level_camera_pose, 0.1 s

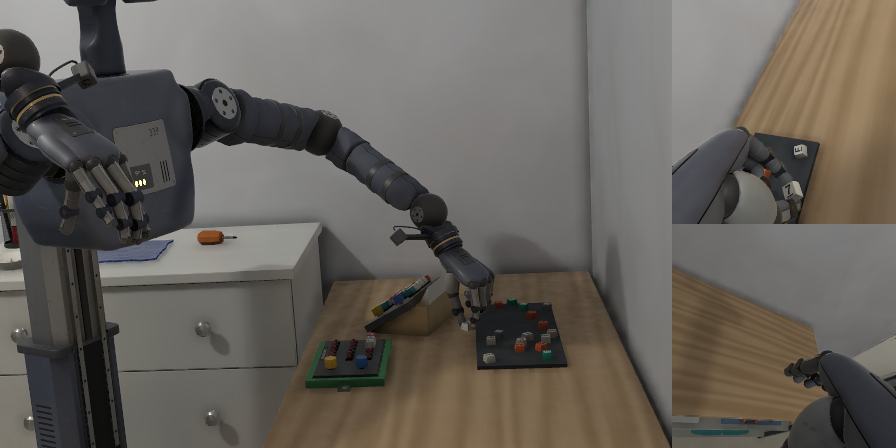R -286 233 1178, 0 100 0, 85 0 -52, 96, tips 15 -12 123, 21 106 124, 4 106 125, -13 107 122, -28 104 102. L 205 605 1899, 0 100 1, -64 -1 77, 4, tips 15 -33 124, 16 -60 126, 6 -44 70, -10 -40 62, -21 -40 56. Base. Camera 675, -2 21 98, 100 7 0
R429558545500600500585500448096t500500500i500500500m500500500r500500500l500500500 L551651725500600501436499577004t500500500i500500500m500500500r500500500l500500500 B500500500

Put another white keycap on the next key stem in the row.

L543651724500600500426500567000t500496499i501504499l501500500
